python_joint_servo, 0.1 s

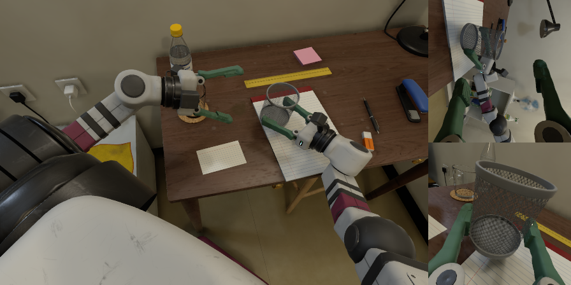R joints 43 -8 17 -82 62 -123, 525 119 86, 19 98 -12, 98 -19 -1, 78. L joints -9 43 110 -80 41 55, 419 208 194, 67 -69 -27, 48 14 86, 100. Torso joints 733. Camera 105 38 604, 41 28 -87, 57 -82 0
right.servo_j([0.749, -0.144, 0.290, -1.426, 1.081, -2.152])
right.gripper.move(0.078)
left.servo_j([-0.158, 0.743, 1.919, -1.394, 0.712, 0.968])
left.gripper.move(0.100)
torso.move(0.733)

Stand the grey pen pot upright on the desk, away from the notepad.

right.servo_j([0.746, -0.144, 0.296, -1.428, 1.082, -2.148])
right.gripper.move(0.060)
left.servo_j([-0.121, 0.735, 1.927, -1.494, 0.749, 1.307])
